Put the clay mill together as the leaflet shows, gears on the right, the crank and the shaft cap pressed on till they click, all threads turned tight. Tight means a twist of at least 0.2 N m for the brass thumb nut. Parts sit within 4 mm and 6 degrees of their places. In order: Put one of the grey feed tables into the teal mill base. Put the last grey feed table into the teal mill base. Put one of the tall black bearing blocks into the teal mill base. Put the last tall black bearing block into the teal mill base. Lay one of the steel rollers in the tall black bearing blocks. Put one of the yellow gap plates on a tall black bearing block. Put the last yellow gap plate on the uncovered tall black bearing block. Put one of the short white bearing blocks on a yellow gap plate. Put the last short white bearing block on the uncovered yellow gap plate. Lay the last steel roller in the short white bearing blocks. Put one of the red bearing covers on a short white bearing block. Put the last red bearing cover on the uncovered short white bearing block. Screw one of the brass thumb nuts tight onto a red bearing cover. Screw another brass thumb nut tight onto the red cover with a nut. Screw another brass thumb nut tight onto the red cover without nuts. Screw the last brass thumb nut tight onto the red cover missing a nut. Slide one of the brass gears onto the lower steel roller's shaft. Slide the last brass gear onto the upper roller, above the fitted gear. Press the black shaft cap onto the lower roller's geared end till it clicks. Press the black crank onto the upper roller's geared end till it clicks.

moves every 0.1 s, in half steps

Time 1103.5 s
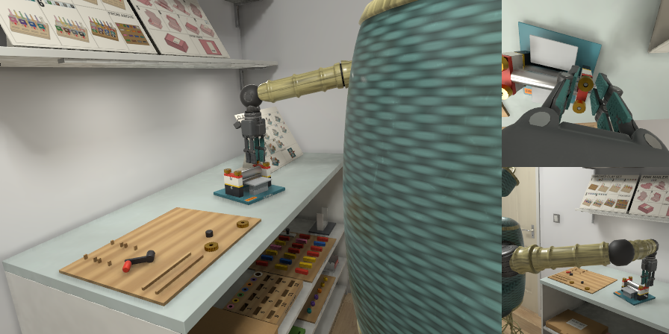C514 R502571566499600500569500572031e613495524

R500500498500398500500e501512502
R498498500502398500500
R500500500502398500500e501512502
R498498500500398500500
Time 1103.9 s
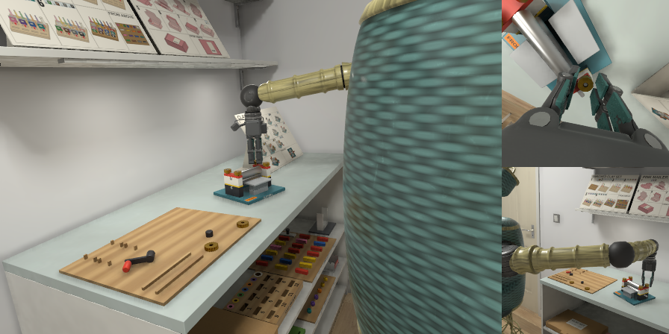C514 R502571566499600500501500600031e613497524

R499500498500398500500e500512502
R499500498502398500500
R500500498502398500500e504510501
R500496500500398500500
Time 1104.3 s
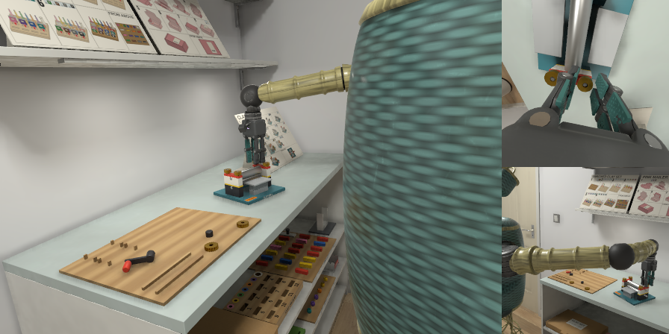C514 R502571566499600500431500573031e613499525

R500500500500398498500e498510501
R498498500502398500500
R499500498500400500482e502508500
R500498498500428500500
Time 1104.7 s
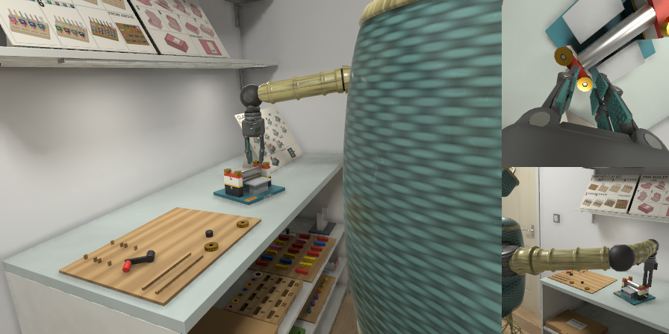C514 R502571566500600499400500505029e613501525

R499500498500468500500
R499500498
R499500498500502500500
R499500498500532500500e500500500
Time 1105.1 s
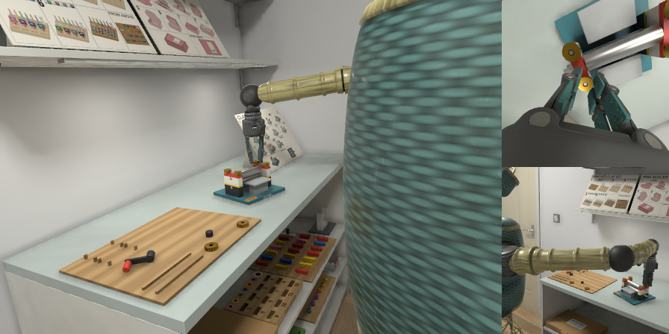C514 R502571566500600499400500492022e613501525

R499500498500572500500
R499500498500596500500e500498500
R499500498500602500500
R499500498500602500500e498494500
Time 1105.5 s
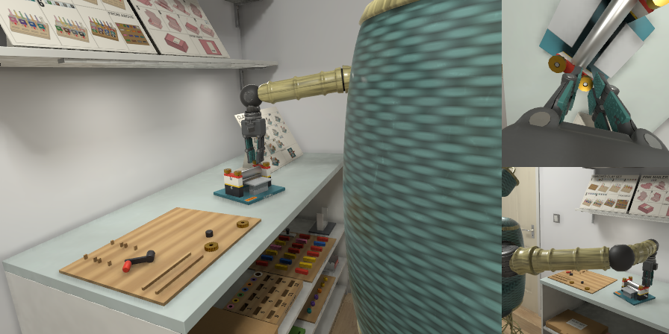C514 R502571566500600500415500552022e613500525

R499500498500602500500
R499500498500602500500e498494500
R499500498500602500500
R499500498500602500500e498496500
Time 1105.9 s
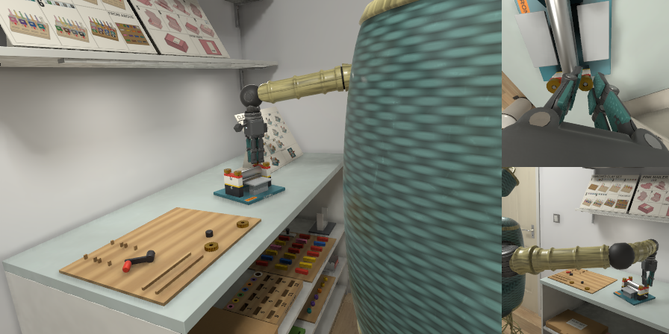C514 R502571566500600500474500597022e613498524

R499500498500602500500
R499500498500602502500e502492499
R499500498500602502500
R499500498500602500500e498496500
